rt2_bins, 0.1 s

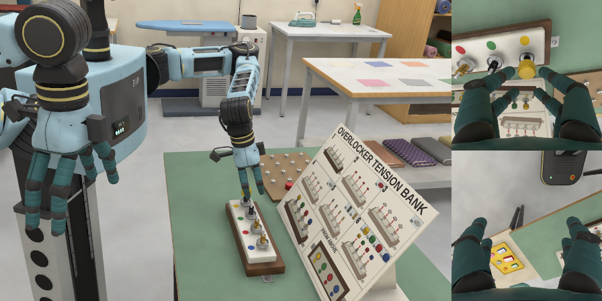R 260 -398 348, 0 0 -100, 0 100 0, 112, tips 19 -66 131, 19 66 131, -19 66 131, -19 -66 131. L 411 119 102, 25 8 -97, -31 95 0, 33, tips 19 25 131, 19 -24 131, -19 -20 130, -19 19 130. Base. Camera 578 -807 660, -23 87 -44, 96 28 5

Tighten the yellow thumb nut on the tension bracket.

0 128 128 128 128 128 128 0 128 128 128 128 128 128 128 128 128 128 128 128 127 128 129 128 128 135 182 128 128 128 128 128 128 128 128 128 128 128 128 128 128 128
